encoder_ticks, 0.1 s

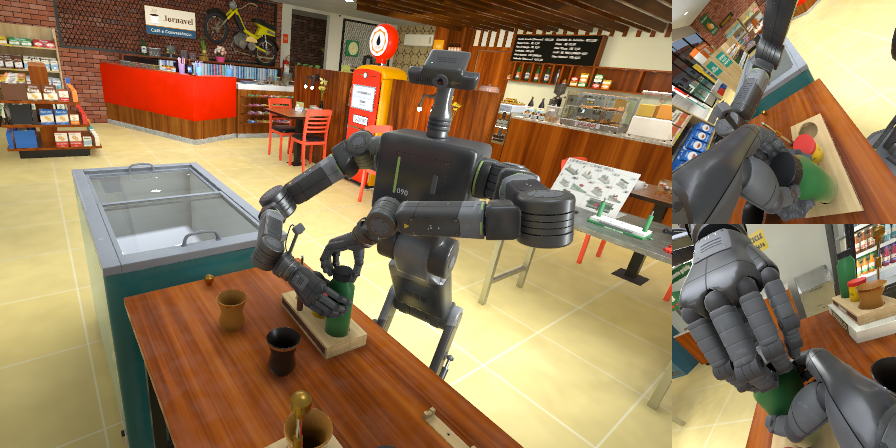R joints 40 39 -57 91 118 -63 -11, 345 -44 142, -70 50 -51, 57 82 1, 58, tips 16 11 124, 22 83 126, 4 86 125, -12 84 122, -28 81 109. L joints 96 26 -105 108 107 -41 -25, 346 -43 213, -2 -1 -100, 14 99 -1, 42, tips 15 -19 124, 22 -76 125, 3 -76 125, -13 -69 121, -28 -71 109. Torso joints 371. Base. Camera 1091 396 703, -78 -50 -38, -57 81 10
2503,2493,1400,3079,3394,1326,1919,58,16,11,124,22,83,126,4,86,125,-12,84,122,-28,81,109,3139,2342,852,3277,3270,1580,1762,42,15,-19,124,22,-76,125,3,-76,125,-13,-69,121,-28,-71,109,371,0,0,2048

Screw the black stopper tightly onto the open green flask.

2509,2497,1401,3089,3395,1324,1931,43,17,48,115,21,64,123,5,74,124,-13,79,122,-28,81,109,3068,2301,953,3167,3400,1379,1438,28,17,-40,119,21,-61,122,4,-68,123,-13,-69,121,-28,-71,109,364,0,0,2048
